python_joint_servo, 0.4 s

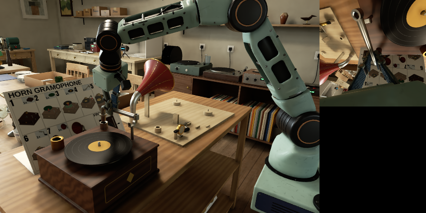R joints -32 29 0 76 -28 68 39, 594 210 1011, 34 -30 -89, 1 95 -31, 14. Torso joints 251. Base. Camera 17 746 1291, 54 -78 -33, -82 -57 2
arm.servo_j([-0.558, 0.512, 0.000, 1.333, -0.483, 1.194, 0.673])
arm.gripper.move(0.014)
torso.move(0.251)
base.move(0.000, 0.000, 0.000)

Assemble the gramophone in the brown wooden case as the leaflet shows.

arm.servo_j([-0.560, 0.527, -0.003, 1.337, -0.485, 1.188, 0.685])
arm.gripper.move(0.000)
